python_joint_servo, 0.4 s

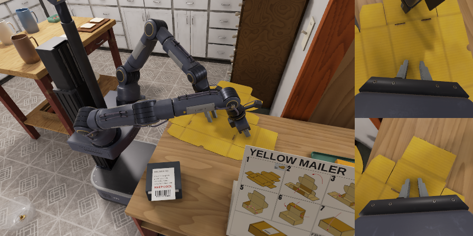R joints -7 68 33 29 -50 67 2, 758 -55 18, 43 16 -89, 34 -94 0, 20. L joints -21 41 5 80 -28 43 11, 597 -1 18, 40 -21 -89, -46 -89 0, 30. Torso joints 372. Base. Camera 668 -711 710, -24 68 -70, 96 28 -5
right.servo_j([-0.125, 1.192, 0.575, 0.508, -0.877, 1.172, 0.043])
right.gripper.move(0.020)
left.servo_j([-0.369, 0.718, 0.082, 1.401, -0.485, 0.743, 0.184])
left.gripper.move(0.030)
torso.move(0.372)
base.move(0.000, 0.000, 0.000)

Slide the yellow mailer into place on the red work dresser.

right.servo_j([0.002, 0.969, 0.585, 1.000, -0.928, 1.029, 0.286])
left.servo_j([-0.387, 0.616, 0.025, 1.577, -0.512, 0.676, 0.278])
torso.move(0.371)
